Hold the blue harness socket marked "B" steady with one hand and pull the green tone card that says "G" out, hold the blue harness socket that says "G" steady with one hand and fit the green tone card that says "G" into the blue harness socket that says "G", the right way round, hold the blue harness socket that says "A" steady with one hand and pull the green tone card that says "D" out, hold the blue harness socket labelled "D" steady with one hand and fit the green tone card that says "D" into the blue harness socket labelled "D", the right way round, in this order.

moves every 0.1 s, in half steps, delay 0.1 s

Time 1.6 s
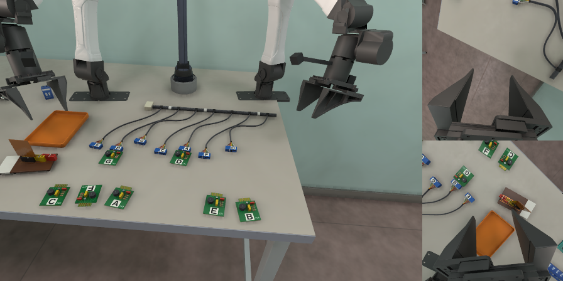C538 R409588381522592467436488424075 L569590391480594471479525595075

hold
R500500496498496504500 L494496500498504500500
R498498492496492508500 L484492500494510500500
R500500490494484514500 L476486496490520498500
R502502490494476518500 L466480489484530496500
R508504490492466524500 L452474485480540496500
R514506490491458528470 L440472485478548496500
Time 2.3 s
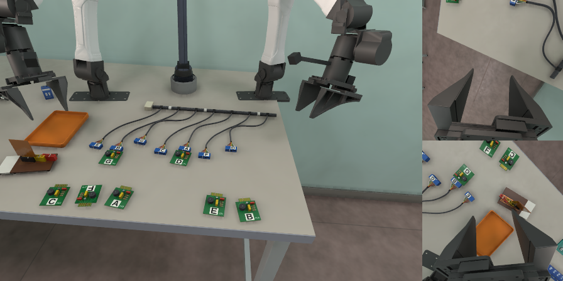C538 R410588381521592468439487422075 L567590391479593471485526595075

R516504488489452532500 L432474485476554496500
R518504488489450534500 L426478483478558498487
R518504486487448534500 L422478484478560498500
R518504486487446534500 L420478482476560498500
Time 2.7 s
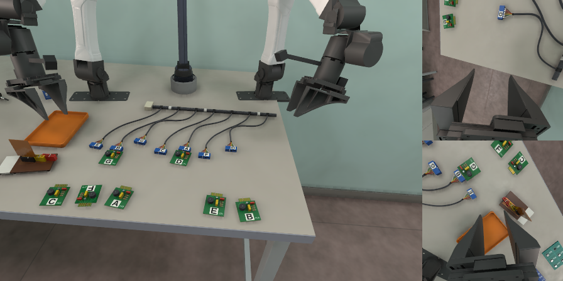C538 R413590382517594470456480412045 L559589390473592472505531595062

R520504486489446534500 L420478482476560498500
R520504486489446534500 L422482482476560498500
R522502486487446534500 L422484484476560498500
R522502486487446534500 L422484484476560498500
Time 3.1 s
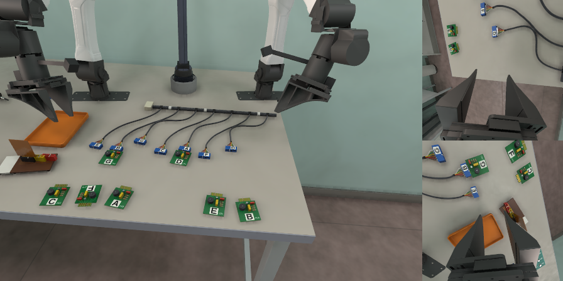C538 R417591382513595470479473406045 L548587390467590472529537588062

R522504486487446534500 L422482484474560501500
R522504484487446534500 L420482484474560501500
R522504484487446534500 L420482482474560503500
R522504482487446534500 L418482482472560503500
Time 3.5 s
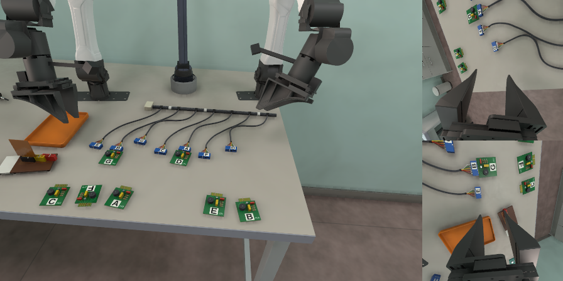C538 R421593382509595469504469405045 L538586389461589474550543575062

R522502482487446534500 L416482482472560503500
R524502482487446534500 L416480484472558503500
R524502482485446534500 L414480484472558503500
R524502482485446534500 L414480482470558503500
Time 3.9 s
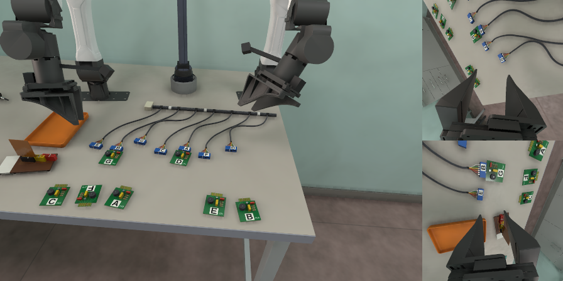C538 R425594382504595468528468410045 L527584389455586477566549557062

R524502482485448534500 L414482482470558505500
R524502482487448534500 L414484484470558505500
R524502480487448534500 L414484486470560505500
R524502480487448532500 L412486486470560507500
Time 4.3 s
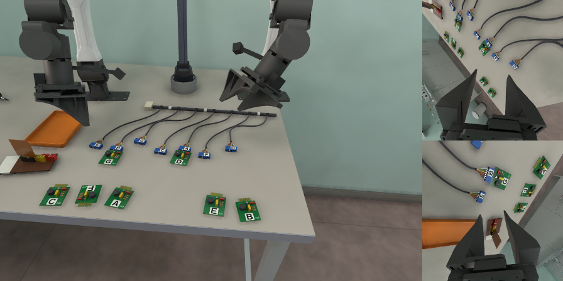C538 R429595383500593464551469420045 L517582388450584480577554534062

R526500477485448532500 L412484488470560507500
R526500477485448532500 L410484488470558507500
R528500477485448532500 L412486488470558509500
R530500477485448534500 L412484490470558509500
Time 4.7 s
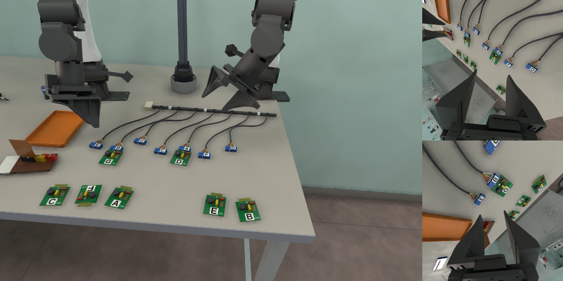C538 R432597383497592461571474434045 L506581387444582484582557509062

R530500477483448534500 L414486494470558509500
R530500477483448534500 L416488498474556509500
R528506481485448534500 L418490502476554508500
R522516492489450534500 L422492500476550508500
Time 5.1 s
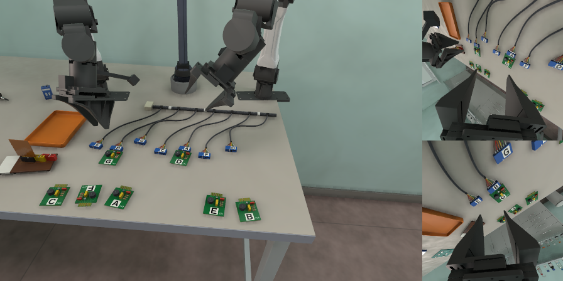C538 R437598382495590456586482453045 L495580387440579489579558483062

R520522496491452534500 L430492499478546508500
R520524498493456532500 L438492499482540506500
R518524498493460530500 L446492497484536506500
R516524498493466526500 L454492497486530506500
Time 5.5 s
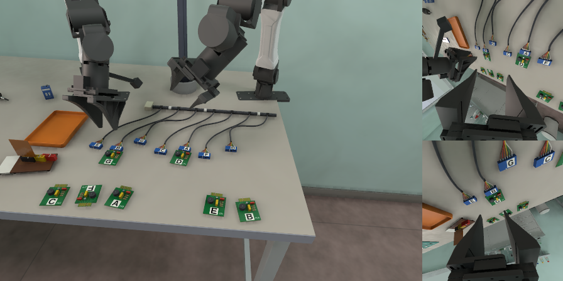C538 R441599382494587451595490472045 L487578387436577493573558464062

R514528496494472522500 L462494501490524504500
R512532494494478518500 L472498505494520502500
R506536492 L478500504498514502500
R496540494498492510500
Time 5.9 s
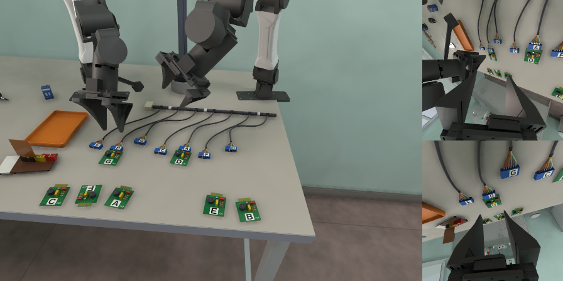C538 R444601382494585448599497484045 L482577386434575495568556454062

R490534496500496508500
R490526498
R490518498
hold
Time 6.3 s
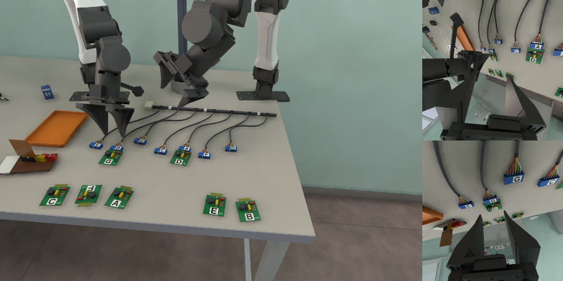C538 R443604382493585449599499486045 L482577386434575496567556452062

hold
R494514500
R498518498500496502500
R504526496500494500500
R504538494502492500500
R504550492502490502500
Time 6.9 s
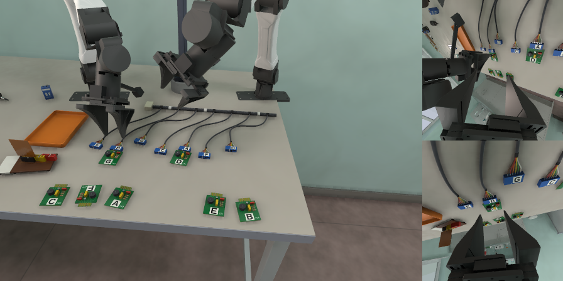C538 R443605382493585448599499486045 L482577386434575496567556452062

R502556494504490502500
R500558498504490502500
R498552500504492502500
R498546500504494502500
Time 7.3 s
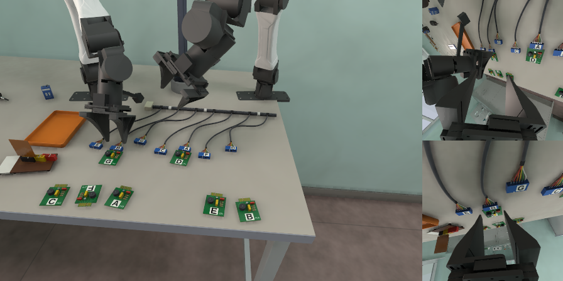C538 R443610381494586449599501489045 L481577386434575496567556452062

R498536500
R498530500504496502500
R496524500
hold
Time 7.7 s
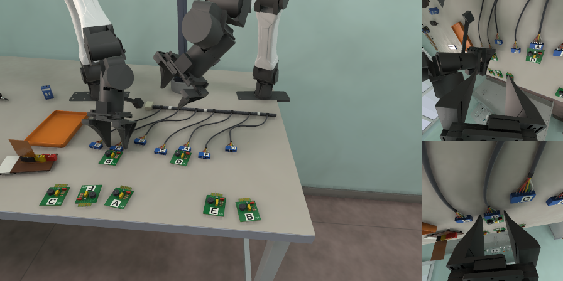C538 R443614382494586450600502491045 L481577386434575496567556452062

hold
hold
hold
R496516502502500500460
R496516502502500500460
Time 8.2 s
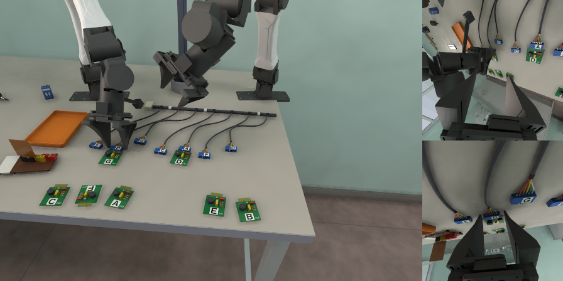C538 R443615381494586450600502492045 L481577386434575496567556452062

R496516502502500500461
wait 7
R502492508502494500500 L494502504498508504500
R508466514502490500500 L496502504492514506500
R512442520500484498500 L496496506486522510500
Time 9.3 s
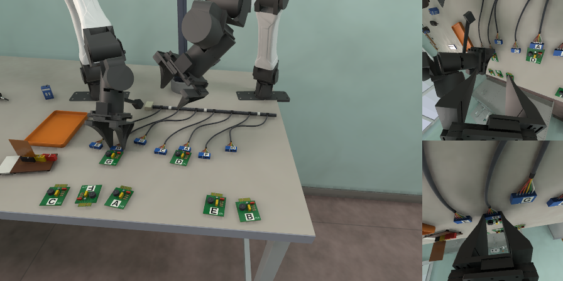C538 R443615381494586449600502492031 L481577386434575496567556452062

R517416526498476498500 L494488506478530514500
R528390519490466492500 L492486506472538517500
R542380513484454488500 L492482506468544519500
R544402513480446486500 L488470502460548523500
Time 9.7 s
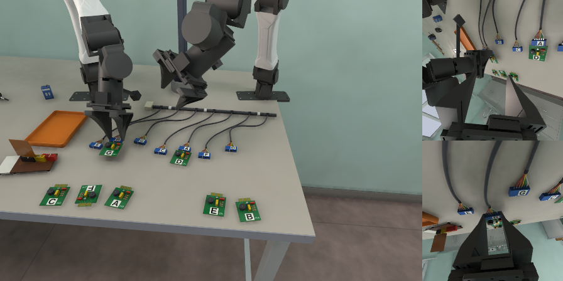C538 R444607384498585448600501499031 L481578387432573498560555442062

R540432517478440486500 L484462500458552525500
R534458521478438488500 L484474502460554525500
R530474523478436490500 L484488504466554523500
R529484525478434490500 L484492506466556523500
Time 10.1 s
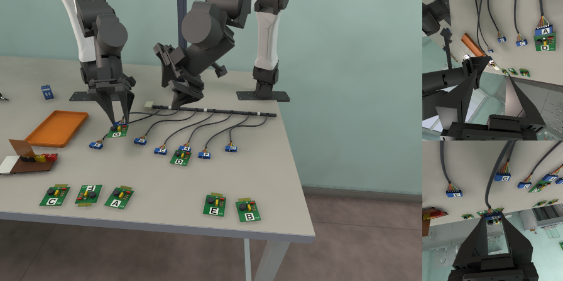C538 R449596385515579441598496519031 L480577387427568503544550426062

R530480523476434488500 L484494506466556523500
R534472519474434487500 L484494508466556521500
R534468517472434487500 L482494510468556521500
R534468517472434487500 L482496510468556521500
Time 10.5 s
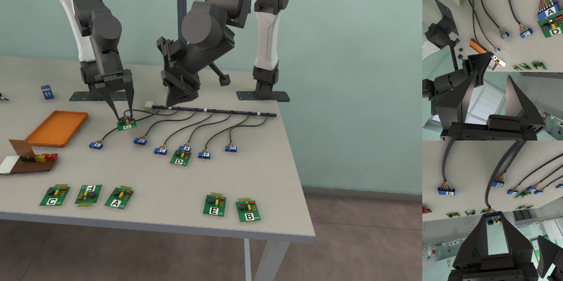C538 R451595389532574441590495543031 L479576388423563509523541412062

R532470517474434487500 L484498512468556521500
R530472521474434487500 L484498512468556521500
R530472523474434487500 L486498514470556521500
R528472523474436485500 L486496512470554521500
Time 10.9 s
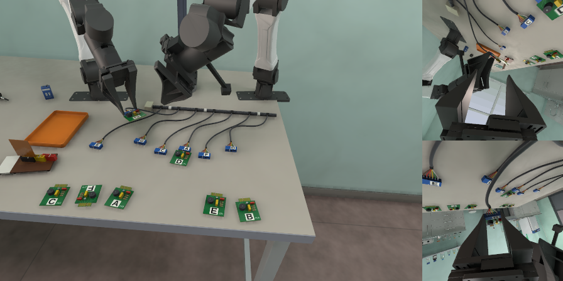C538 R454592392550567445576496564031 L478576388422560517501529404062

R528472523474438485500 L486496512472552521500
R526474521474442487500 L486496512474548521500
R524476522476446486500 L486498512476546518500
R520482524482452490500 L486498510478542516500
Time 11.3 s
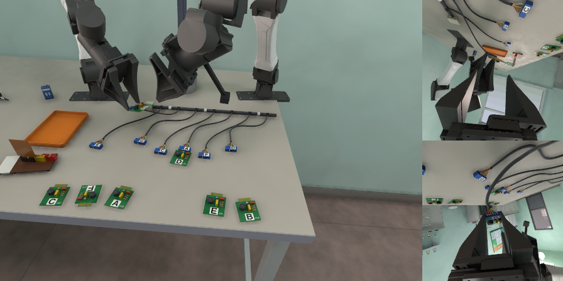C538 R456589394565560453560498580031 L477575389422557525481516403062

R515488526486458492500 L486500508480538514500
R510490522490464492500 L486500508482534514500
R506494520492470494500 L488500508486530512500
R502496516494478496500 L488500508488524510500
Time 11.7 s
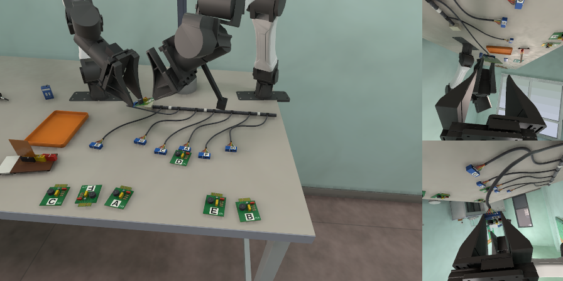C538 R458587396574555461546501589031 L477575389423556531466505406062

L490500506492520508500
R500500514 L490500504494516508500
hold
L490500504
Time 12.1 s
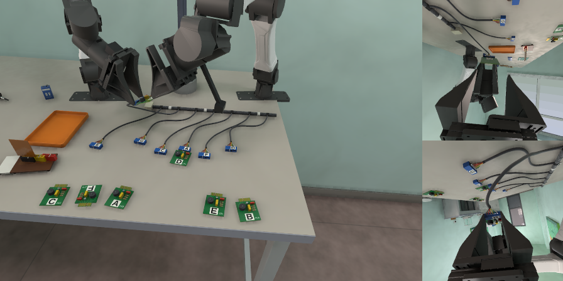C538 R459586397577553465540503591031 L476574389424556534459500409062

hold
R496502508 L490500502
hold
hold
hold
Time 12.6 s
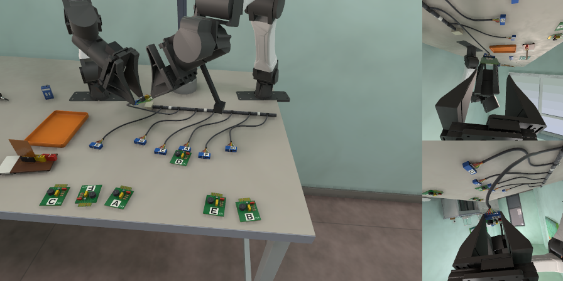C538 R459586397577553465540503592031 L476574389424555535458499409062

hold
L492518504506500496500
L492534506510498492500
L486546512514496488500
L480558516520494484500
L470568523520494484500
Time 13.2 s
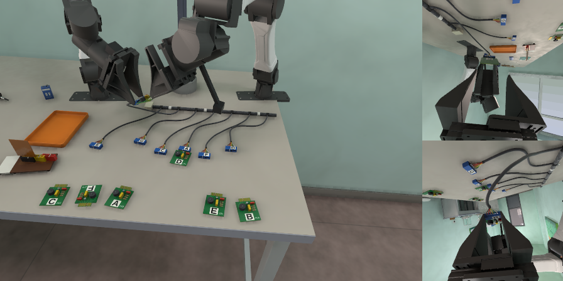C538 R459586398577553465540503592031 L476575390425555535458500409062

L462570525520494484500
L458550525512496490500
L456526523504496494500
L460514519500498498500
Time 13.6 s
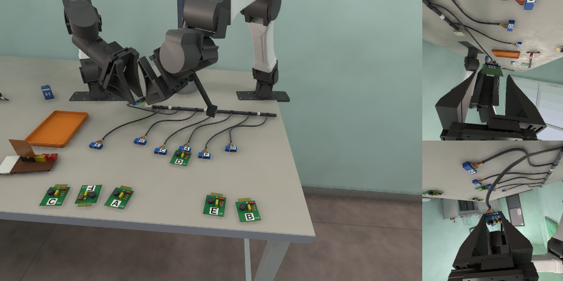C538 R459586398577553465540503592031 L471581393427556539459509409062

L468512517
L478512514
L486510512498498498500
hold
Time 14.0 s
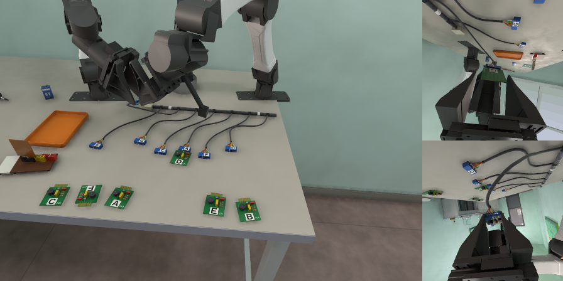C538 R459586398577553465540503592031 L467582396427556539459510409062

hold
L498492502494500500500
hold
hold
L500492504496500500460
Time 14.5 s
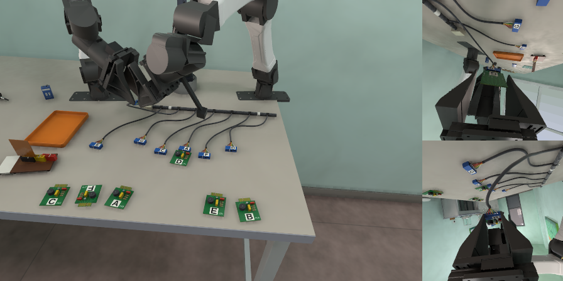C538 R459586398577553465540503592031 L466584396427556539460511409062

L500490504496500500460
L500490504496500500460
L502490506496500500490
L502490506496500500490
L502490506496500500490
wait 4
R486520512508502506500 L514490490496496498500
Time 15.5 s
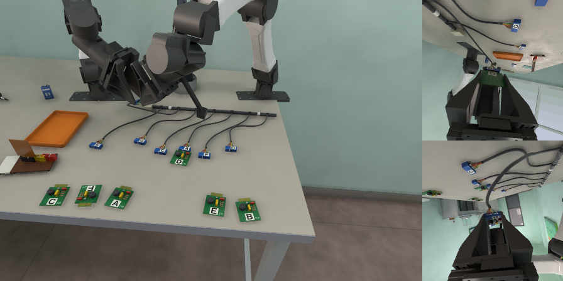C538 R458587398577553465540502592031 L467584395427557538461510409044

R474536521516506512500 L526488475492492496500
R463558533526510519500 L537486461490488492500
R449578545535512527500 L547482453486484490500
R435594559545516533500 L559480443484480486500
R425608573551518539500 L569476435482478484500
R423612576553518541500 L571476435482478484500
R425606571551516539500
R443586555539514529500 L557478447484482488500
R473544527520506514500 L529478467486490494500
R500498496498500500500 L496478500492502500500
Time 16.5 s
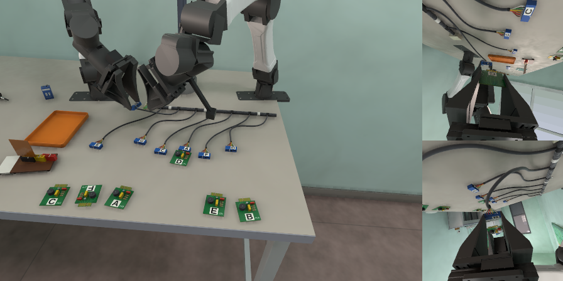C538 R453595403570566470544494590031 L474585389427562531468510406044

hold
hold
L492478504
hold
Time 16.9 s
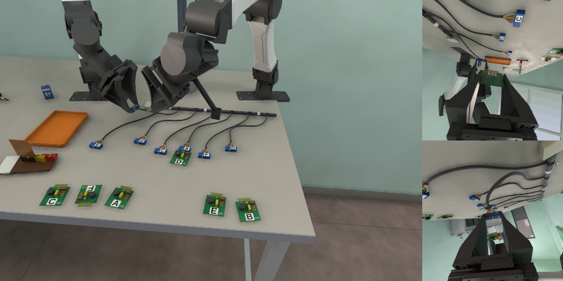C538 R452597404568567472544493589031 L474585389428563530468509406044

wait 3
R500498490498508500500 L506480496496502504500
R496506490502516502500 L516480492498500504500
R492510484504526504500 L538476489498498504500
R488512478506538506500 L558472489498494504500
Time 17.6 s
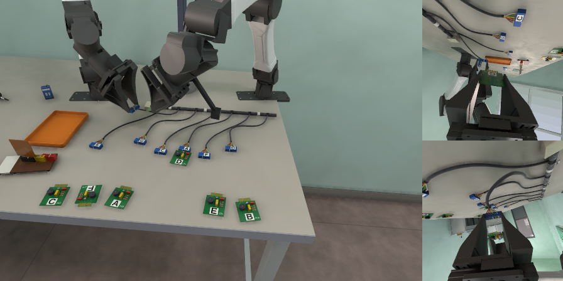C538 R452596404569567471545493589031 L474585389428563530468509406044

R485516474508546506500 L576472484496488506500
R485518470510554508500 L584470484494484506500
R487510462508560506500 L580474494496486506500
R487502456506564504500 L566478499498488506500
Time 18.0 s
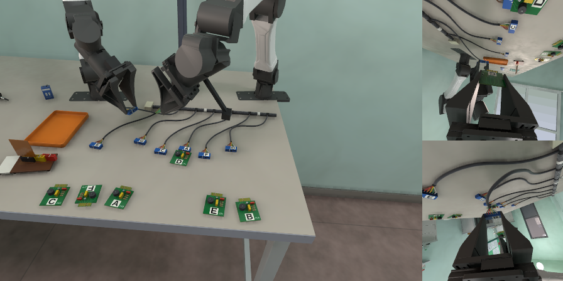C538 R451597402563569464557492582031 L482584386427563527473509404044

R487498454506566504500 L548484501498492506500
R487496454504566504500 L536488503498494506500
R487498458506566506500
R487500462508566508500
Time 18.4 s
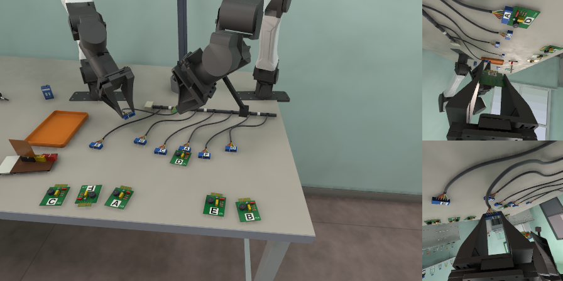C538 R449599399550573454574490566031 L490583385426563522479509403044

R487500462508566506500
R485500464508568506500 L502482504496500506500
R483502466508568506500
R483502468508566508500
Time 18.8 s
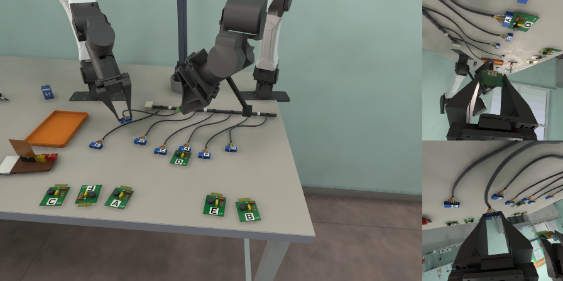C538 R448600395535577447589491546031 L492583386426563522479509403044

R483504470508566508500
R483504472508566508500
R483506474508566508500 L500486502
R484506476508564508500
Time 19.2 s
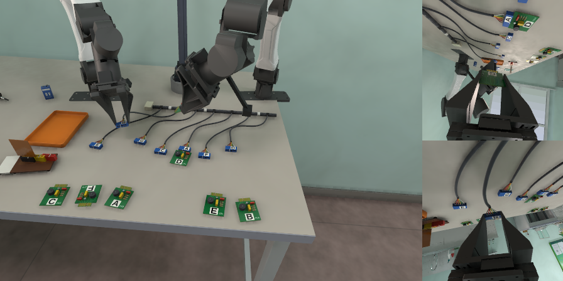C538 R447601391519580443597493522031 L492583386425563522479509403044

R486506476510564508500
R486506478510564508500
R484506476508564508500
R484506476508562508500
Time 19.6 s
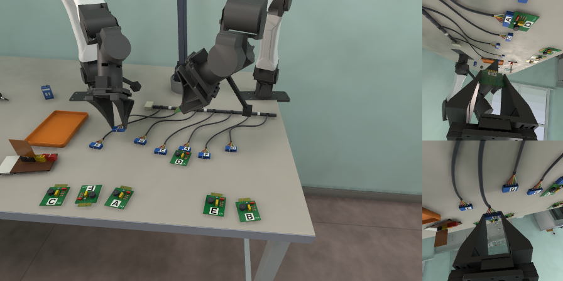C538 R445603388502583444600496497031 L492583386425563522479509403044

R488510476506558506500
R491516474504552506500
R492534476504544504500
R492552478504538504500
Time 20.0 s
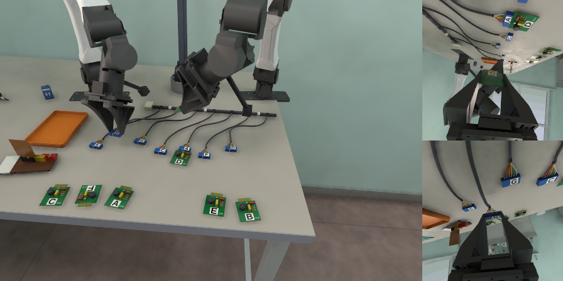C538 R444604384487584448596499474031 L492583386425563522479509403044

R490562482504530504500
R492560486502524504500
R494550484500518502500
R492538486
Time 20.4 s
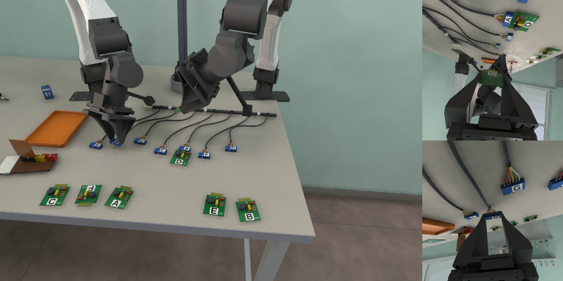C538 R443611383478586454592503462031 L492583386425563522479509403044

R492530490498510500500
R490524494500508502514
hold
hold
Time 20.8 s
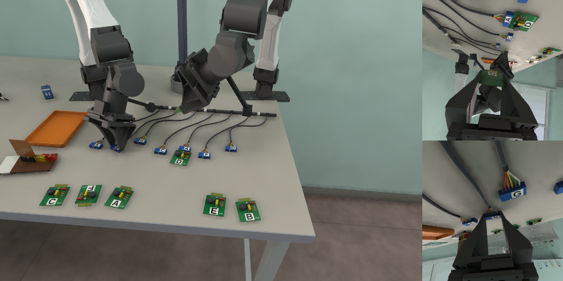C538 R443615382477586454591503458033 L492583386425563522479509403044

hold
hold
hold
hold
hold
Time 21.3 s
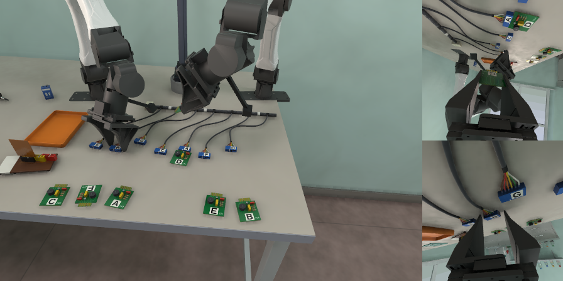C538 R443615382477586454591502458045 L492583386425563522479509403044

R494490502500502502500
R498466504500500502500
R500440506498498502500
R506418510496496504500
R532408515490488500500
R561416525486478498500
R577446540486472498500
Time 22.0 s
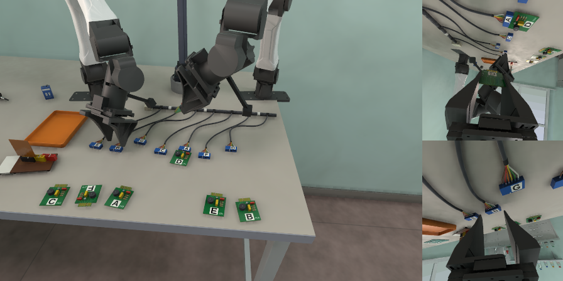C538 R444609383477586454591503459045 L492583386425563522479509403044

R577482550490470502500
R561514545496474506500
R541534533498478508500
R514542520500488510500
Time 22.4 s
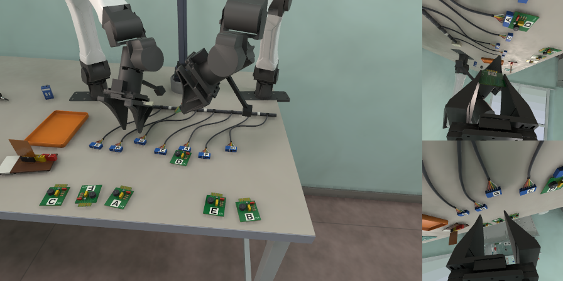C538 R455604388485584447596500474045 L492583386425563522479509403044

R496546508502494510500
R490538502
hold
hold
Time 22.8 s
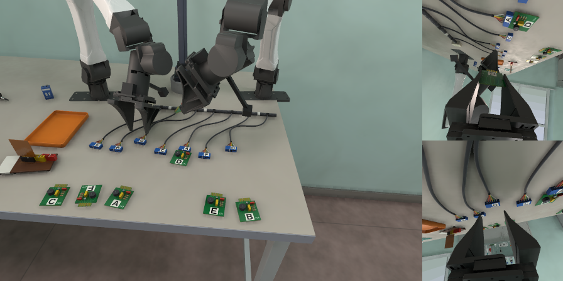C538 R457608391486584448598503478045 L492583386425563522479509403044

hold
hold
hold
R492510498500500506500
hold
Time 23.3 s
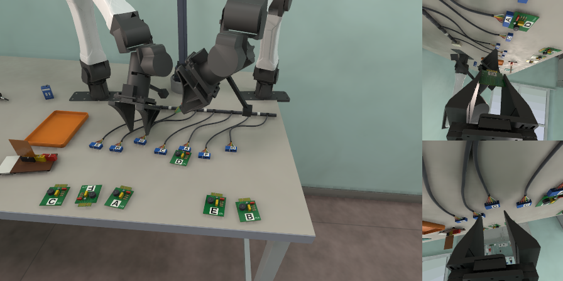C538 R457608391486584448598503478045 L492583386425563522479509403044

hold
R498518500502498502500
R504526502504496500500
R506536500506496498500
R504546498
R502550498508498500500
R500546498508498500500
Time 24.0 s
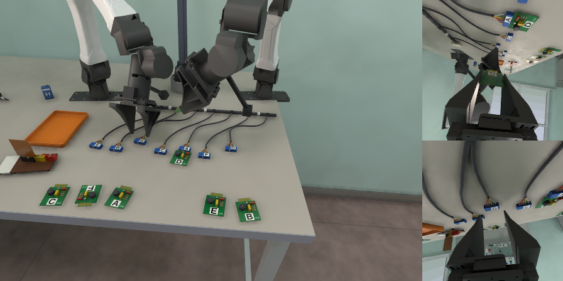C538 R457610391486584448598503479045 L492583386425563522479509403044

R498538498
R498530498506498500500
hold
hold
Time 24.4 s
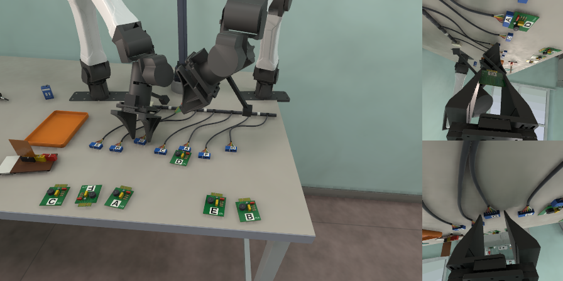C538 R457614390486585450598503479045 L492583386425563522479509403044

hold
hold
R496516504504500502500
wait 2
R496516504504500502460
R496516504506500502460
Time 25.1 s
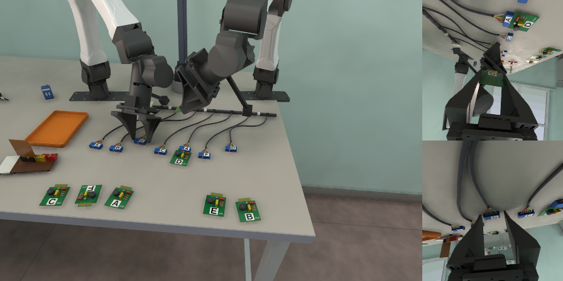C538 R458615390487585450598503479041 L492583386425563522479509403044

R494516504506500502468
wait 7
R502490504502494500500 L500492500498500504500
R508464504498488500500 L500496500500500502500
R514438508496480498500 L500496500500500500500
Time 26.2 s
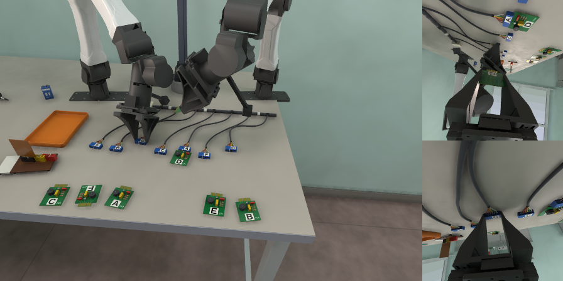C538 R458615390487585449598503479031 L492583386425563522479509403044

R522414510492470494500
R530404507486458490500
R538410507480448486500
R536432507480440488500
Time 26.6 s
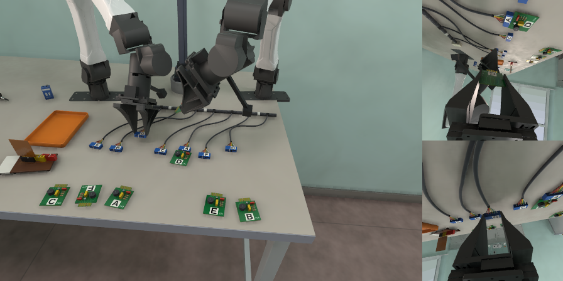C538 R459607391493584446599501489031 L492583386426563522479509403044

R532454507478436488500
R526472509478436492500
R520482512478434492500
R524480510476434492500
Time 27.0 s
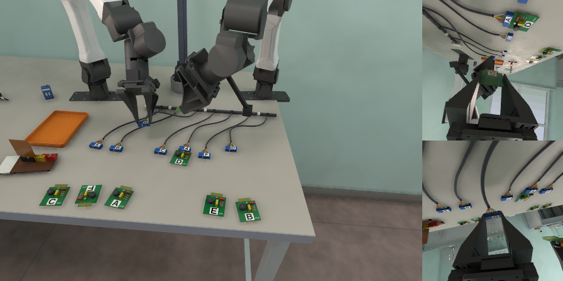C538 R462600392510579439599496511031 L492583386426563522479509403044

R528474509474432491500
R528472509474432489500
R528472509474432489500
R528474511474432489500
